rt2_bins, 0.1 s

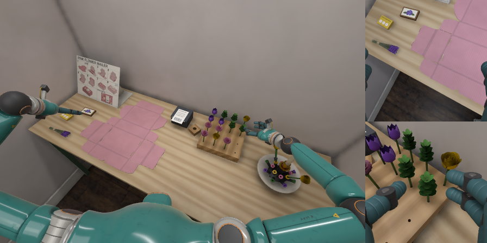R 582 -418 196, 78 38 -50, 44 -90 0, 46, tips 0 -32 146, 12 31 147, -12 31 147. L 457 465 386, 60 23 -77, 8 -97 -23, 126, tips 0 75 145, 12 -74 147, -12 -74 147. Base. Camera 6 -117 898, 64 7 -76, 9 -100 -2

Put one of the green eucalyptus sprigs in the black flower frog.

0 128 128 128 128 128 128 161 128 128 128 128 128 128 128 128 128 128 128 128 128 128 128 0 128 128 128 128 128 128 128 128 128 128 128 128
